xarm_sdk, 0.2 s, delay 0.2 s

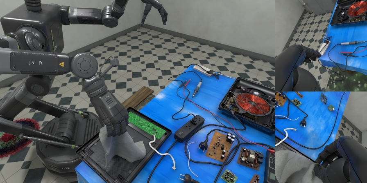R 398 -534 214, -5 6 -100, 71 -70 -8, 2, tips 17 41 122, 21 58 125, 3 58 125, -12 53 122, -28 55 109. L 602 -3 371, -1 0 -100, -100 0 1, 96, tips 15 12 123, 21 -106 124, 4 -106 125, -13 -107 122, -28 -104 102. Camera 428 -914 667, 8 77 -63, 99 -10 0
right.set_servo_cartesian([397.6, -533.6, 214.2, -175.6, -0.1, 45.2])
right.set_gripper_position(15)
right.move_thumb(16.9, 41.5, 122.0)
right.move_index(21.2, 58.4, 125.3)
right.move_middle(3.4, 57.8, 124.9)
right.move_ring(-12.3, 53.2, 121.6)
right.move_little(-28.1, 54.6, 108.8)
left.set_servo_cartesian([602.3, -3.0, 370.7, 179.7, 0.1, -89.9])
left.set_gripper_position(850)
left.move_thumb(15.1, 12.0, 123.1)
left.move_index(21.1, -105.7, 124.2)
left.move_middle(4.0, -106.2, 125.3)
left.move_ring(-12.5, -106.9, 121.5)
left.move_little(-28.1, -104.4, 102.2)

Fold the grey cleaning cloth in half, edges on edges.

right.set_servo_cartesian([397.8, -533.5, 213.0, -175.5, -0.1, 45.2])
right.set_gripper_position(0)
right.move_thumb(16.4, 51.2, 118.1)
right.move_index(21.0, 50.0, 122.1)
right.move_middle(4.5, 54.4, 123.1)
right.move_ring(-12.3, 53.1, 121.6)
right.move_little(-28.0, 55.0, 108.8)
left.set_servo_cartesian([600.3, -3.0, 355.9, 179.7, 0.2, -90.0])
